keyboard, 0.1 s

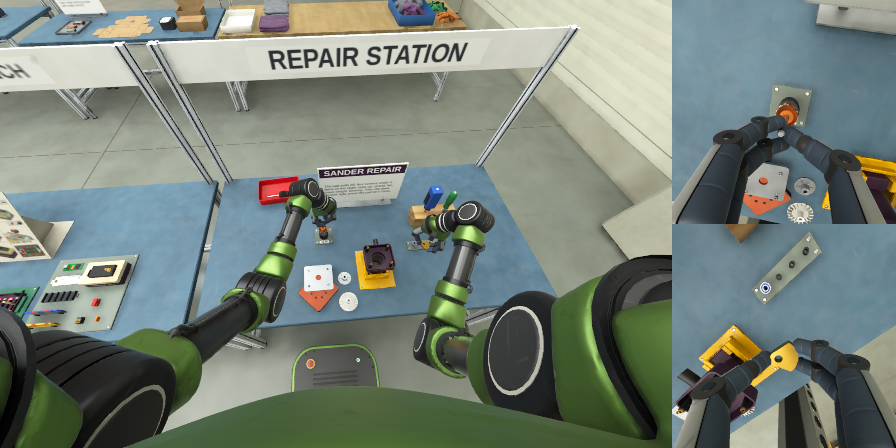R 322 770 390, 2 100 -1, 86 -2 -50, 21, tips 0 -21 145, 12 18 146, -12 18 146. L -54 815 512, -10 99 7, 99 9 14, 0, tips 0 7 143, 12 -7 147, -12 0 143. Base. Head -4 58. Camera 944, 0 85 53, 100 0 0

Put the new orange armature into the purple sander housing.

R> x15
